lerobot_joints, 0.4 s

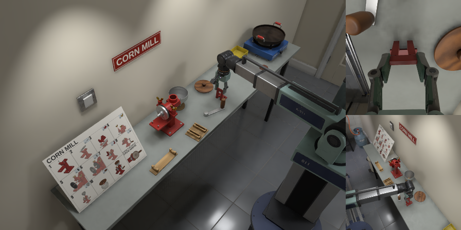R joints 104 85 117 117 0 -84 -103, -116 -671 78, 0 0 -100, -1 -100 0, 43. Torso joints 701. Base. Camera 1062 -35 1275, -51 -44 -74, -65 76 0
{"j1.pos": 103.9, "j2.pos": 84.6, "j3.pos": 116.7, "j4.pos": 116.7, "j5.pos": 0.0, "j6.pos": -84.3, "j7.pos": -103.3, "grip.pos": 45, "t1.pos": 701.4, "forward.pos": 0.0, "left.pos": 0.0, "turn_left.pos": 0.0}

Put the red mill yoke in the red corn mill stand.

{"j1.pos": 103.2, "j2.pos": 87.2, "j3.pos": 114.8, "j4.pos": 114.8, "j5.pos": 0.0, "j6.pos": -86.9, "j7.pos": -97.4, "grip.pos": 35, "t1.pos": 701.5, "forward.pos": -0.1, "left.pos": 0.0, "turn_left.pos": 0.0}
